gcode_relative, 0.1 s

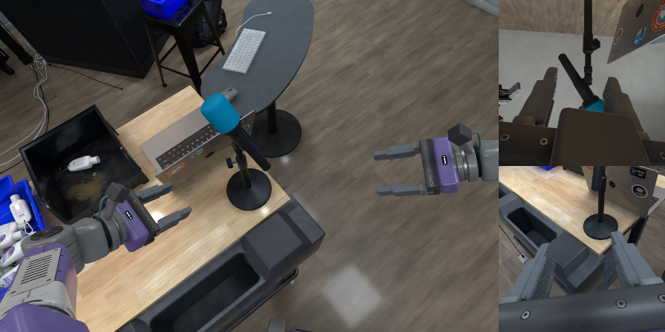R 458 34 1186, -3 91 -42, 99 7 8, 66. L 347 441 1195, 66 -47 -59, 66 74 15, 56. Camera 160 199 1752, 45 16 -88, 15 -98 -10

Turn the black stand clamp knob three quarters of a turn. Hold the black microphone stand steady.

T1 G91 G1 X3.3 Y17.5 Z-18.7 A2.0 B0.3 C-1.2 S66.0
T2 G91 G1 X7.4 Y-2.3 Z-4.2 A2.2 B-1.6 C-1.7 S56.0
